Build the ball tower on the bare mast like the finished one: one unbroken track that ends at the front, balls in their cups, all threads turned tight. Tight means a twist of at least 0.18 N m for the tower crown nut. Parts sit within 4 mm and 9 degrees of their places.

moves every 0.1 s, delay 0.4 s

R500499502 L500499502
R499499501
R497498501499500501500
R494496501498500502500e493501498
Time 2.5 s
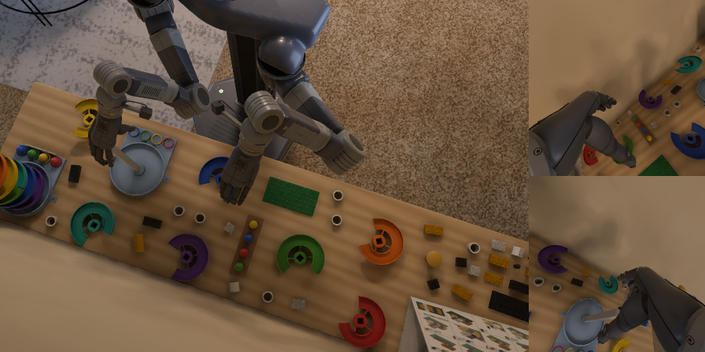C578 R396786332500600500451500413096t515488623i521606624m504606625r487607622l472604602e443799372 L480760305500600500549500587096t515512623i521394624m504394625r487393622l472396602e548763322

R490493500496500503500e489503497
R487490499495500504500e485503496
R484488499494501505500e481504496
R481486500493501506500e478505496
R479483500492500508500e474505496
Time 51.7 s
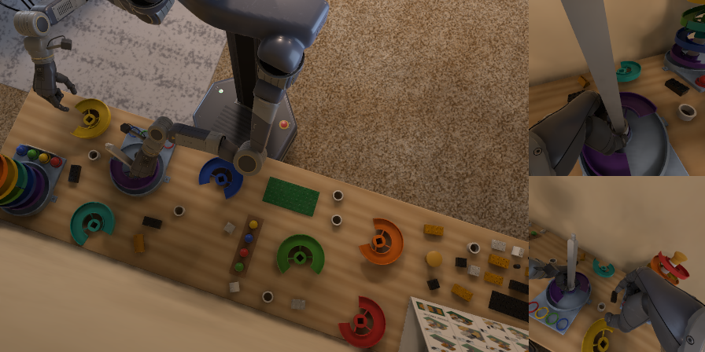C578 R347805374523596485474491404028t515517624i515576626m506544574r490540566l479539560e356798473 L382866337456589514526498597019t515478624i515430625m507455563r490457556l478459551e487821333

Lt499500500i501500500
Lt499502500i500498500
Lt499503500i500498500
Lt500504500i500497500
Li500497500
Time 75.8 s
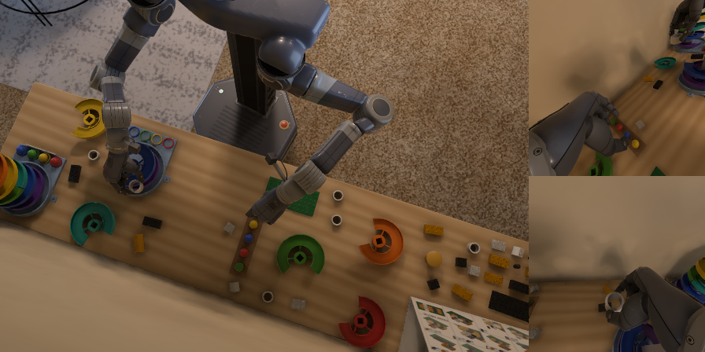C578 R400811308536588469432502427020t515523624i515570625m507545563r490543556l478542551e370815397 L492813294475596512568508573027t515483624i515424626m507457574r490460566l479461559e576790358

R467485530500492500500e486498521
R468499530500492500500
R475507524500494499500
R484509516500497499500
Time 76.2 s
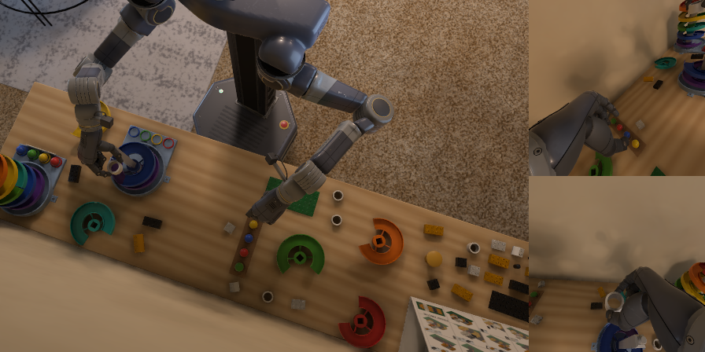C578 R388792320539588474442502419020t515523624i515570625m507545563r490543556l478542551e361807400 L492813294475596512568508573027t515483624i515424626m507457574r490460566l479461559e576790358

R491507509500499500500
R496503504
hold
R499500501
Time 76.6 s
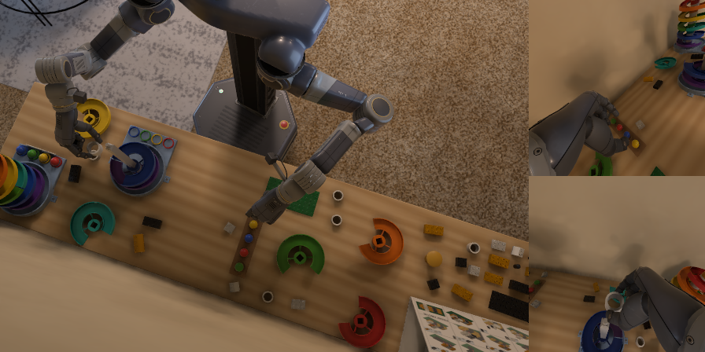C578 R375789332542588479451502413020t515523624i515570625m507545563r490543556l478542551e357808409 L491813294475596512568508573027t515483624i515424626m507457574r490460566l479461559e576790358

hold
hold
R500499501500499500500
hold
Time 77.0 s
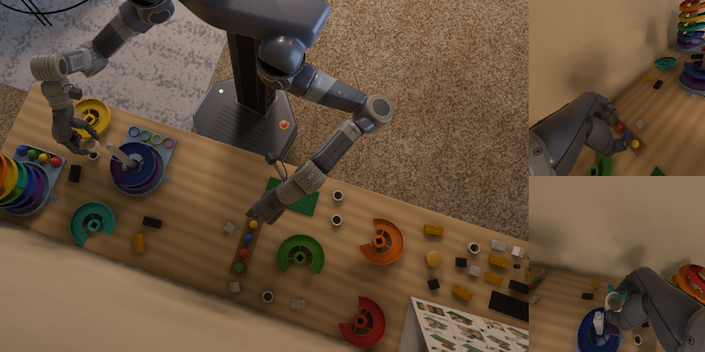C578 R372791334542588479452502412020t515523624i515570625m507545563r490543556l478542551e357810412 L491813294475596512568508573027t515483624i515424626m507457574r490460566l479461559e576790358

Rt500512498
R502500502
R510502504
R518503506
R517503506
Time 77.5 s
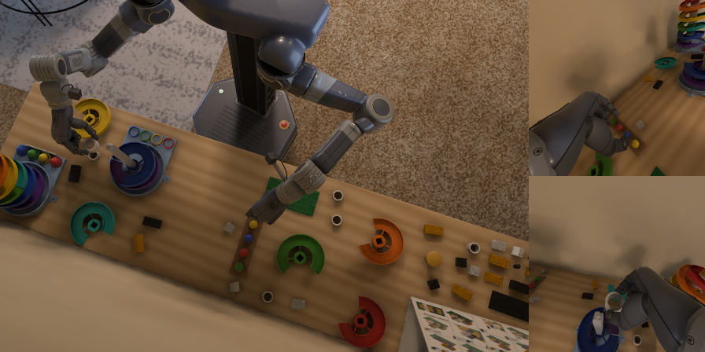C578 R372791334542588480453502412020t515523624i515570625m507545563r490543556l478542551e357810412 L491813294475596512568508573027t515483624i515424626m507457574r490460566l479461559e576790358

R513502505
R509501504
R506502503
R504505502
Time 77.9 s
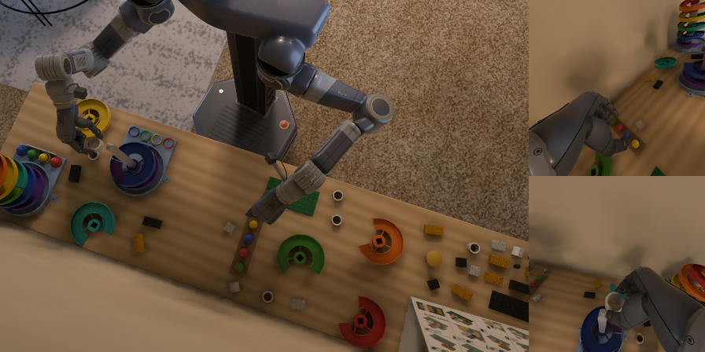C578 R376792336542588480453502412020t514523624i515570625m507545563r490543556l478542551e358812411 L491813294475596512568508573027t515483624i515424626m507457574r490460566l479461559e576790358

R501509502
R500513501
R500516501
R500516502
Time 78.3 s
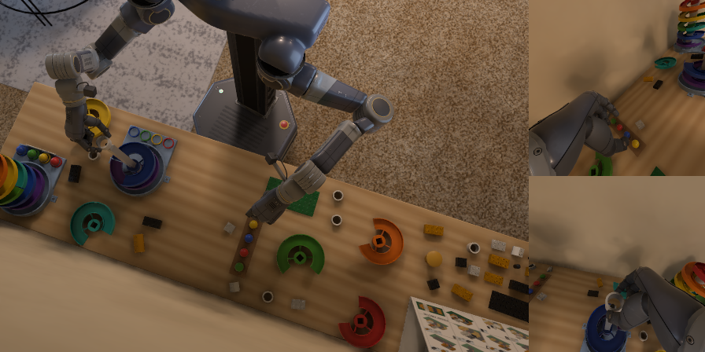C578 R381793337542588479452502412020t514523624i515570625m507545563r490543556l478542551e359813411 L491813294475596512568508573027t515483624i515424626m507457574r490460566l479461559e576790358

R499518502
R499528501e512519516
R500538501e519525521
R500543501e525528522
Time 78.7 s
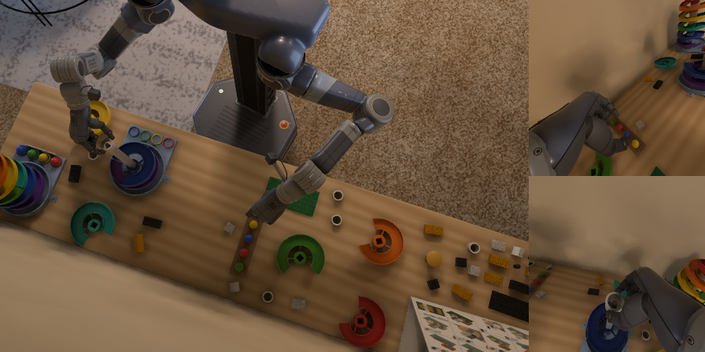C578 R381799337543588480453502412020t514523624i515570625m507545563r490543556l478542551e362818414 L491813294475596512568508573027t515483624i515424626m507457574r490460566l479461559e576790358

R500545501e528527522
R500546501e530525521
R500546502e532523520
R500546502e532520518
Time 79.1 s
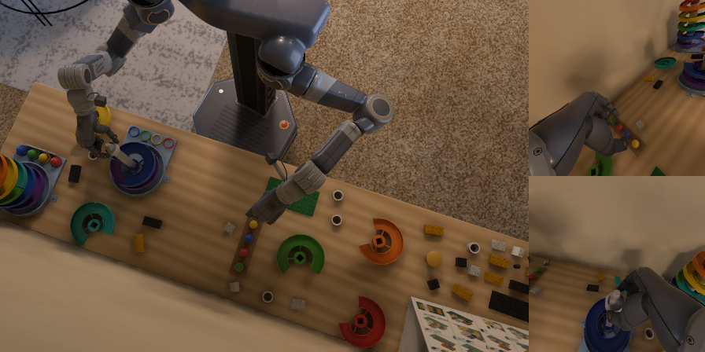C578 R381811337543588480453503412020t514523624i515570625m507545563r490543556l478542551e368826420 L491813294475596512568508573027t515483624i515424626m507457574r490460566l479461559e576790358

R500545501e532516516
R500541501e529512513
R500536501e525509510
R500529501e519506507
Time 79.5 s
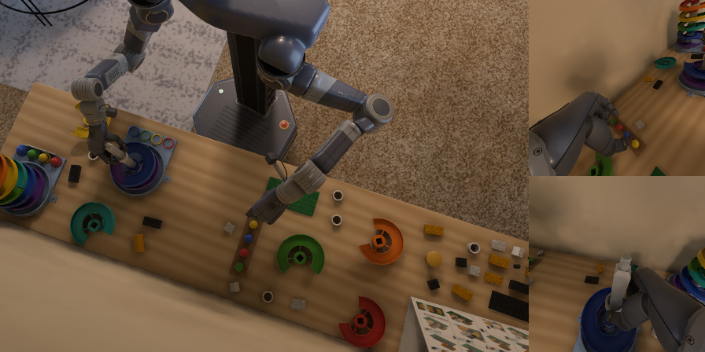C578 R381832337543588480453502412020t514523624i515570625m507545563r490543556l478542551e381837429 L491813294475596512568508573027t515483624i515424626m507457574r490460566l479461559e576790358

R500520501e513504505
R500510501e506502503
R500503501e501501501
Re500501500
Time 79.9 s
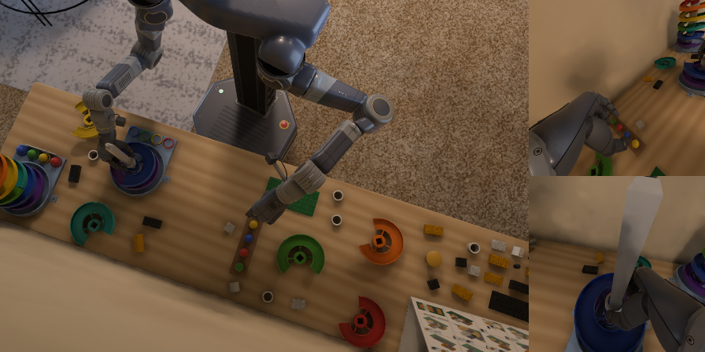C578 R381850337543588480453502412019t514523624i515570625m507545563r490543556l478542551e394843435 L491813294475596512568508573027t515483624i515424626m507457574r490460566l479461559e576790358

hold
Rt502512497
Rt501509498i501491498
Rt500503500i500497500
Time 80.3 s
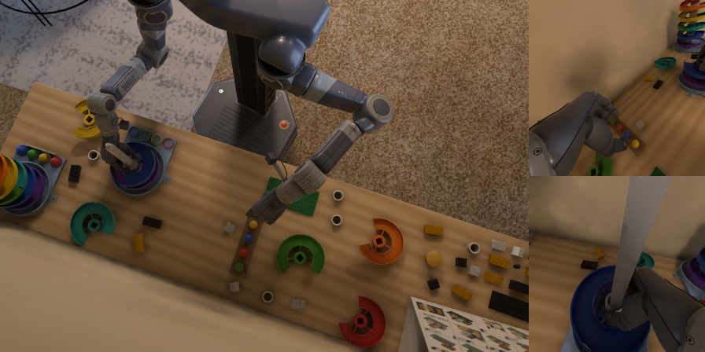C578 R381856337542588479453502412019t514523624i515570625m507545563r490543556l478542551e398844436 L491813294475596512568508573027t515483624i515424626m507457574r490460566l479461559e576790358

Rt500499500i500501500
Rt500498500i500502500
Rt500497500i500503500
Rt500496500i500504500
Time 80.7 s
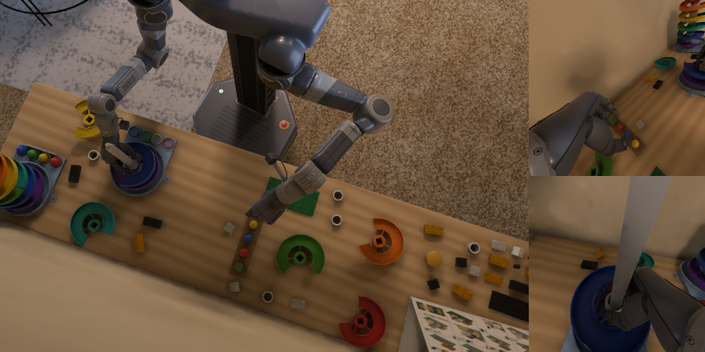C578 R381856337542588480453502412020t514523624i515570625m507545563r490543556l478542551e398844436 L491813294475596512568508573027t515483624i515424626m507457574r490460566l479461559e576790358

Ri500504500m500499505r500498504l500499504
Rt501498500m500499506r500499504l500499503
Rm500500506r500498507l501498506
Ri501500500m499500506r500500504l500500503
Rm499500505r500500504l500500503
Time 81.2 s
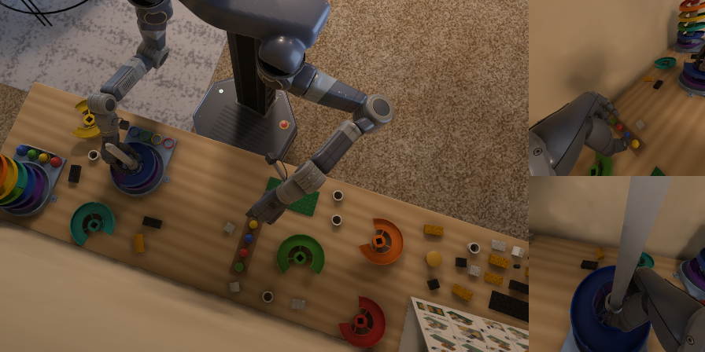C578 R381856337542588480453502412026t514519624i514574626m507545563r490543556l478542551e398844436 L491813294475596512568508573027t515483624i515424626m507457574r490460566l479461559e576790358

Rm500499504r500500502l500500502
Rr500500502
Rm500500501
Rr500499501l501500501
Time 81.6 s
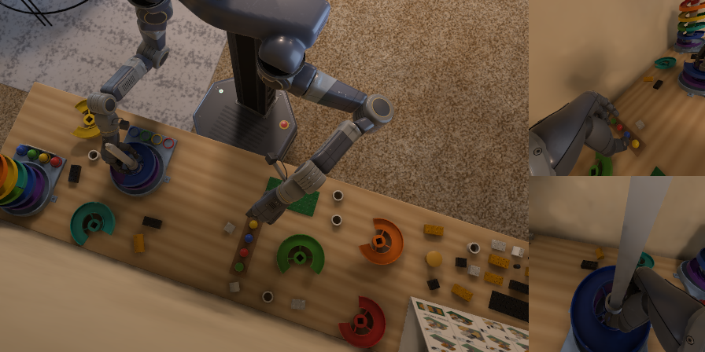C578 R381856337542588480453502412027t515517624i515576625m506544571r490541563l478540556e398844436 L491813294475596512568508573027t515483624i515424626m507457574r490460566l479461559e576790358

R499498502r500499501
R497491503
R494482505r500500501l500499501
R487475509
R480470511
R474470500500499502500
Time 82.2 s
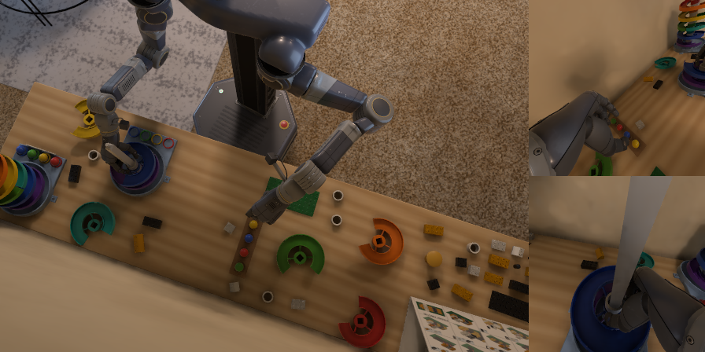C578 R381856337542588480453502412027t515517624i515576626m506544574r490540565l479540559e398844436 L491813294475596512568508573027t515483624i515424626m507457574r490460566l479461559e576790358

R471473485501498503500e454478484
R473480471501497504500e454473477
R476485462501496505500
R478489458501496506500
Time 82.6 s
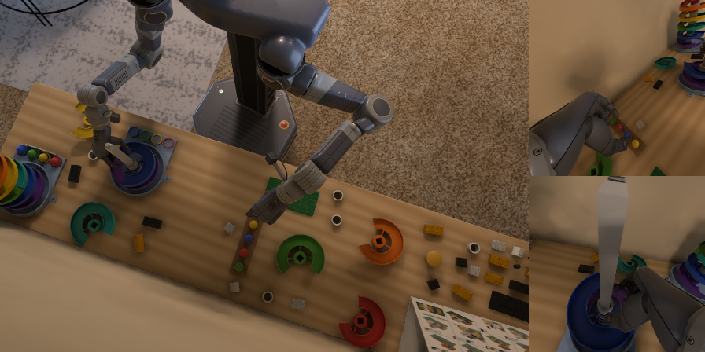C578 R376846340542588479453502412027t515517624i515576626m506544574r490540566l478539560e391842435 L492813294475596512568508573027t515483624i515424626m507457574r490460566l479461559e576790358

R479494457501496506500
R481503459501495506500
R482513461500495507500
R484526467500495508500
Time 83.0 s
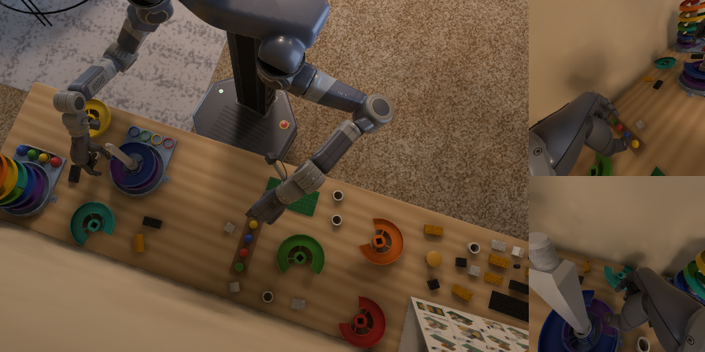C578 R363837328538591483457501410027t515517624i515576626m506544574r490540566l478539560e372831425 L491813294475596512568508573027t515483624i515424626m507457574r490460566l479461559e576790358

R488537476500495508500
R493542485500496507500
R496542491500497506500e506503495
R498535496500497504500
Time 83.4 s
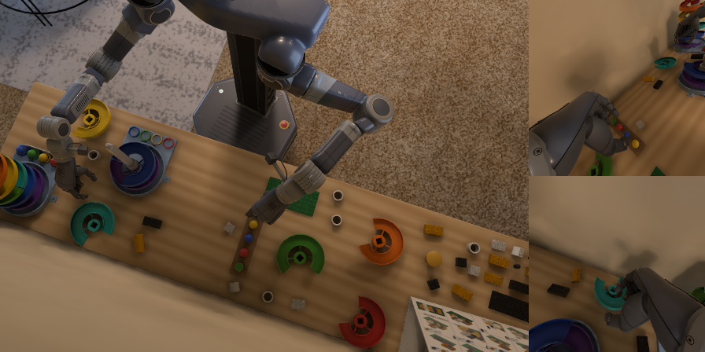C578 R354837310530594488464500407027t515517624i515576626m506544574r490540566l478539560e365820411 L491813294475596512568508573027t515483624i515424626m507457574r490460566l479461559e576790358

R499524498500498503500
R499513499500499502500
R499505500
R500501501
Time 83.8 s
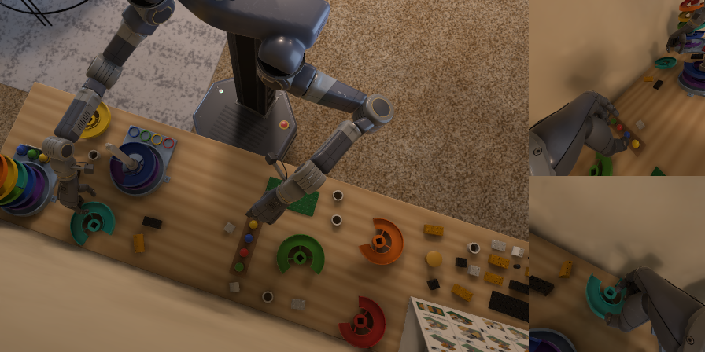C578 R350854301522597491470497405027t515517624i515576626m506544574r490540566l478539560e367818405 L491813294475596512568508573027t515483624i515424626m507457574r490460566l479461559e576790358

hold
hold
hold
R500511502t500497500i500503500
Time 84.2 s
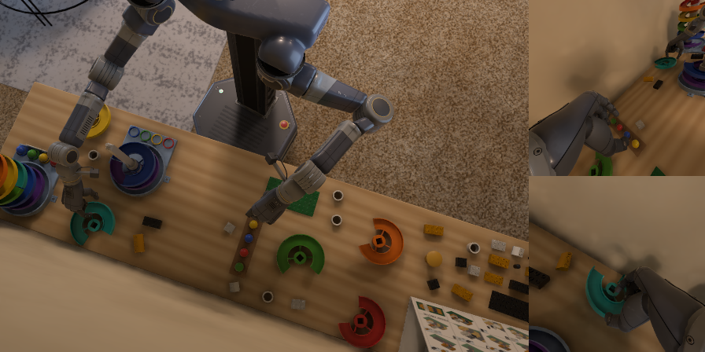C578 R349861300519598491472497404027t515517624i515576626m506544574r490540566l478539560e368819404 L491813294475596512568508573027t515483624i515424626m507457574r490460566l479461559e576790358

R500522502
R501524501t500498500
R500519501
R500514501
R500510501
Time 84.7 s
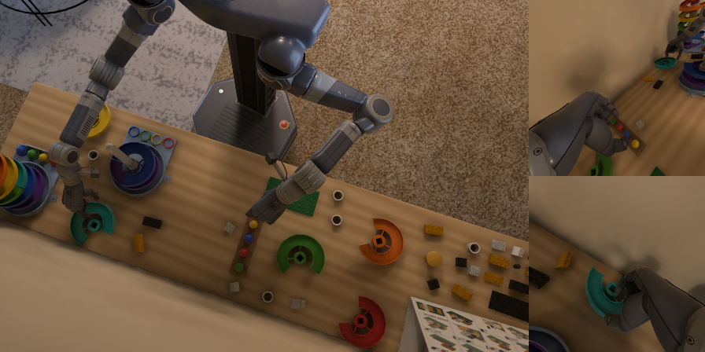C578 R350863300519598491472497404028t515517624i515576626m506544574r490540566l478539560e369820405 L491813294475596512568508573027t515483624i515424626m507457574r490460566l479461559e576790358

R500505501
hold
hold
Rt500505500i500496500
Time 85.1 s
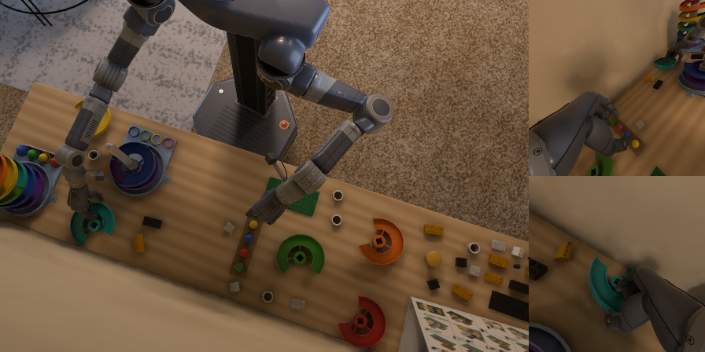C578 R350872300519598491472497404031t515515624i515579625m506544574r490540566l478539560e371821404 L491813294475596512568508573027t515483624i515424626m507457574r490460566l479461559e576790358

Rt500506500i500495500
Ri500495500
Rt500505500i500495500
Rt500504500i500495500
Rt500504500i500495500
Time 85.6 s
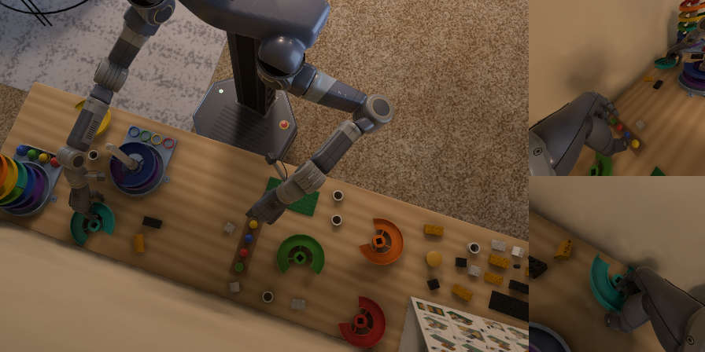C578 R350874300519598491472497404031t515515624i515579625m506544574r490540566l478539560e371822404 L491813294475596512568508573027t515483624i515424626m507457574r490460566l479461559e576790358

Rt500503499i500496499
Rt501511497i501489497m500500498r500500498l501501498
Rt502519495i502482495m500500497r500500497
Rt502520495i502481495m500500497l501500497
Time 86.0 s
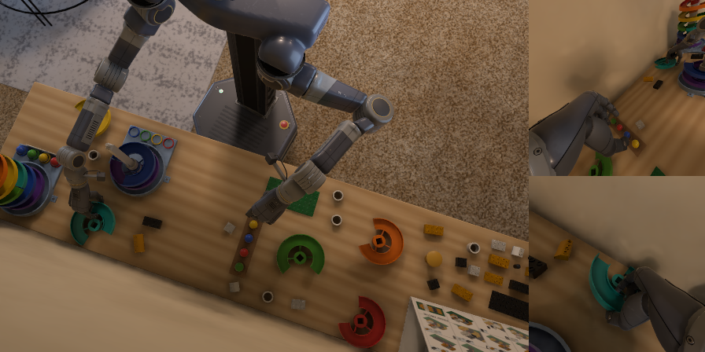C578 R350874300519598491472497404021t515522625i515573626m506544574r490540566l478539560e371822404 L491813294475596512568508573027t515483624i515424626m507457574r490460566l479461559e576790358

R500498502i502481495m500500497r500500497l500500497
R500493505m500500497r500500497
R500485508m500500497r500500497l500500498
R500475512m500500497r500500497l501501498
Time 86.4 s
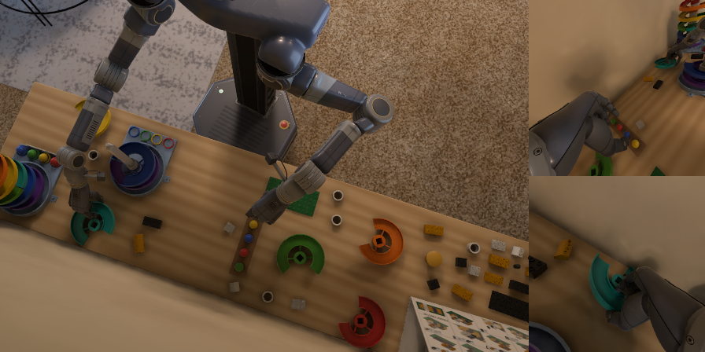C578 R350874300519598491472497404019t515523624i515571625m506544572r490540564l479540558e371822404 L491813294475596512568508573027t515483624i515424626m507457574r490460566l479461559e576790358

R500467515500499500500
R502459516500498500500m500500497r500501497l500501498e490497512
R503453515500498500500e488493509
R505451513500498500500t501520495m500500497l500500498e488491505
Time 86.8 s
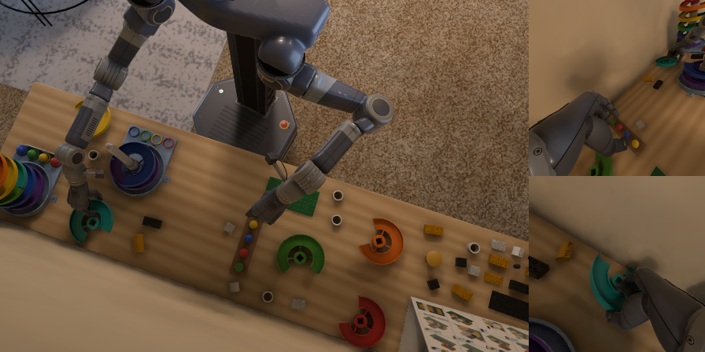C578 R350869303519598491472497404019t515523624i515571625m506544568r490540561l479540555e371822406 L491813294475596512568508573027t515483624i515424626m507457574r490460566l479461559e576790358

R508451513500497500500m500501498r499501498l500501498
R511452515500496499500
R512452517500496499500
R513453518500497500500m500501499r500502499
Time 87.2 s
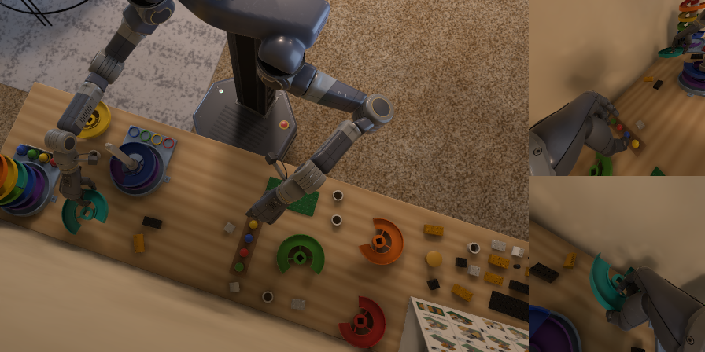C578 R351851309519598491474496403019t515523624i515571625m506544565r490541558l479541553e367822411 L491813294475596512568508573027t515483624i515424626m507457574r490460566l479461559e576790358

R514454519500497500500
R515454520500496499500e488484500
R515455521500496499500e487482499
R514456521501497500500e488481497
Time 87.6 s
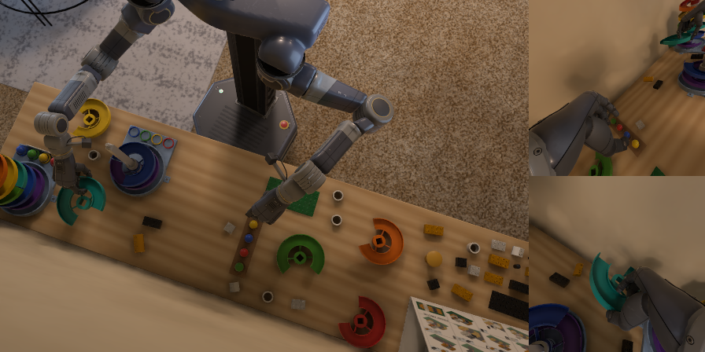C578 R355830315519598492479496402019t515523624i515571625m506545563r490542556l478542551e363818413 L491813294475596512568508573027t515483624i515424626m507457574r490460566l479461559e576790358

R515456520501497500500e489480495
R515456519500496499500
R513460518500497499500
R510471514500498500500
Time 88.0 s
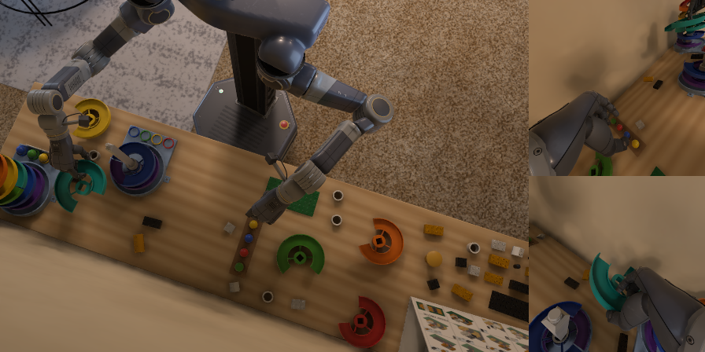C578 R362810324520598493484496401020t515523624i515571625m506546563r490543556l478542551e358812413 L491813294475596512568508573027t515483624i515424626m507457574r490460566l479461559e576790358

R506482509500498500500
R503489505
R502493503
R501496503
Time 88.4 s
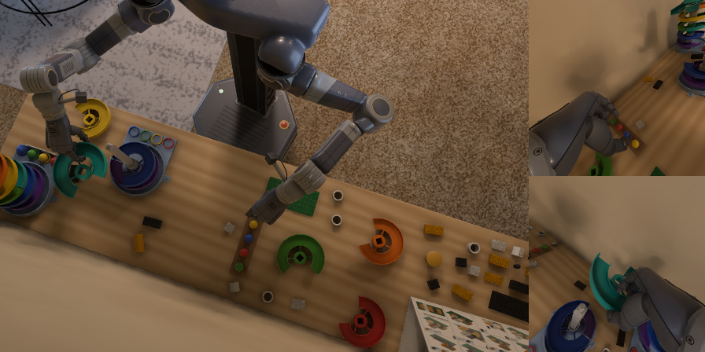C578 R368792332520598494488496401020t515523624i515571625m506546563r490543556l478542551e354803411 L491813294475596512568508573027t515483624i515424626m507457574r490460566l479461559e576790358

R501498502
hold
R500499501
hold
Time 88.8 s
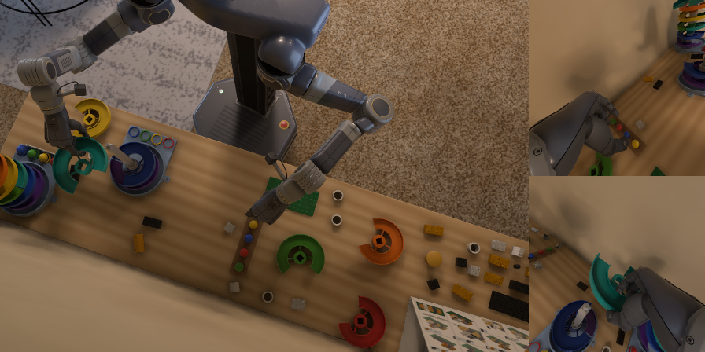C578 R370788334520598495490497401020t515523624i515571625m506546563r490543556l478542551e352800410 L491813294475596512568508573027t515483624i515424626m507457574r490460566l479461559e576790358

R500499502
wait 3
R511500516500500501500e495500512
R522501531e489496527
R523501534500500501500e487492531
R521501530500500501500e488489528
